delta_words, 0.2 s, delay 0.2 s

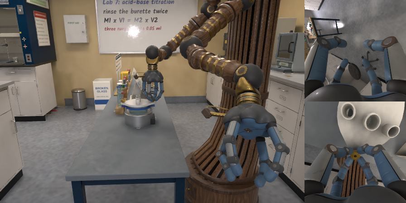R 0 361 1308, 0 100 0, 38 0 93, 23, tips 0 -21 178, 21 -1 178, 0 22 178, -22 0 178. L 220 304 431, -22 67 -71, -62 46 64, 70, tips 0 45 179, 45 0 179, 0 -45 179, -45 0 179. Base. Camera 522, 0 28 96, 100 1 0

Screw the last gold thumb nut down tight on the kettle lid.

R right 1 up 1 cw 43 close 15t500512494i480502489m500481489r519500489 L right 0 open 1t500500500i501500500m500500500r500500500 B500500500
